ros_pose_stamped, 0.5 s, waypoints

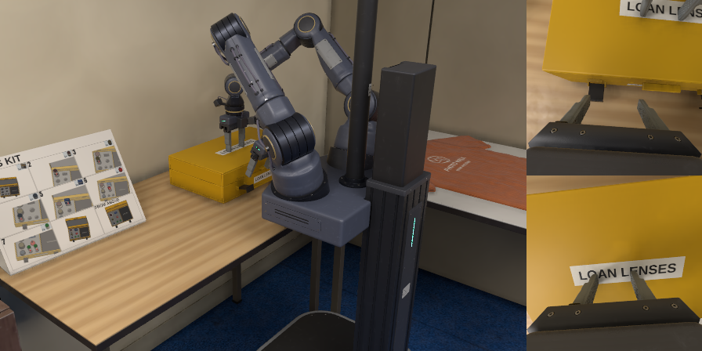R 506 -84 124, 0 0 -100, 0 -100 0, 58. L 337 -11 102, 42 0 -91, -1 -100 0, 86. Base. Camera -738 1296 778, 58 -72 -38, -78 -63 0
right_pose: {position: {x: 0.5064, y: -0.0843, z: 0.1240}, orientation: {x: -1.000, y: 0.000, z: 0.000, w: 0.000}}
right_gripper: {position: 0.0585}
left_pose: {position: {x: 0.3371, y: -0.0111, z: 0.1017}, orientation: {x: 0.977, y: -0.003, z: 0.213, w: 0.000}}
left_gripper: {position: 0.0862}
base: {forward: 0.0000, left: 0.0000, turn_left: 0.000}

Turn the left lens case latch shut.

right_pose: {position: {x: 0.5064, y: -0.0838, z: 0.1115}, orientation: {x: -1.000, y: 0.000, z: 0.000, w: 0.001}}
right_gripper: {position: 0.0584}
left_pose: {position: {x: 0.3267, y: 0.0328, z: 0.0764}, orientation: {x: 0.988, y: 0.000, z: 0.157, w: -0.002}}
left_gripper: {position: 0.0708}
base: {forward: -0.0001, left: 0.0001, turn_left: 0.000}
